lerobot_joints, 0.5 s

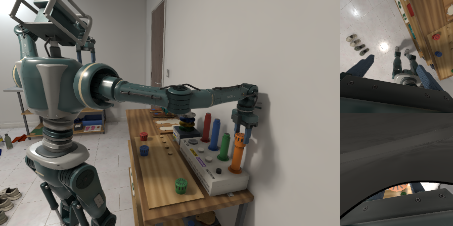R joints 57 85 -49 48 82 -90 9, 323 -748 248, 5 -5 -100, -73 -68 0, 52. L joints -24 134 58 105 135 -99 50, 353 221 504, 0 0 -100, 0 -100 0, 110. Torso joints 492. Base. Camera -439 -755 583, 86 40 -32, 44 -90 5
{"right_j1.pos": 57.1, "right_j2.pos": 85.4, "right_j3.pos": -49.3, "right_j4.pos": 48.2, "right_j5.pos": 82.4, "right_j6.pos": -90.3, "right_j7.pos": 8.7, "right_grip.pos": 48, "left_j1.pos": -24.3, "left_j2.pos": 134.4, "left_j3.pos": 57.9, "left_j4.pos": 105.2, "left_j5.pos": 135.3, "left_j6.pos": -98.7, "left_j7.pos": 50.3, "left_grip.pos": 100, "t1.pos": 492.5, "forward.pos": 0.0, "left.pos": 0.0, "turn_left.pos": 0.0}

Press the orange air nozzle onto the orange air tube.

{"right_j1.pos": 52.9, "right_j2.pos": 84.7, "right_j3.pos": -51.1, "right_j4.pos": 46.8, "right_j5.pos": 85.9, "right_j6.pos": -85.5, "right_j7.pos": 8.1, "right_grip.pos": 38, "left_j1.pos": -24.5, "left_j2.pos": 135.1, "left_j3.pos": 58.1, "left_j4.pos": 104.9, "left_j5.pos": 135.5, "left_j6.pos": -98.6, "left_j7.pos": 50.4, "left_grip.pos": 100, "t1.pos": 492.2, "forward.pos": 0.0, "left.pos": 0.0, "turn_left.pos": 0.0}
